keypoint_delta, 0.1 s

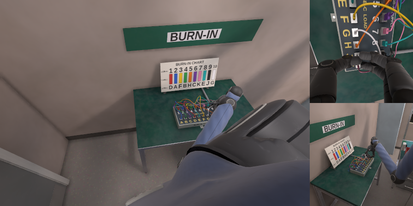R 469 868 636, -4 98 18, -3 -18 98, 0, tips 0 -11 159, 15 3 159, -15 10 162. Base. Head -35 50. Camera 954, 0 77 64, 100 0 0

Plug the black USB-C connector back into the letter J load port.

R503499501494500493490501493t500506496i500499499m500493496 B500500500 E501500
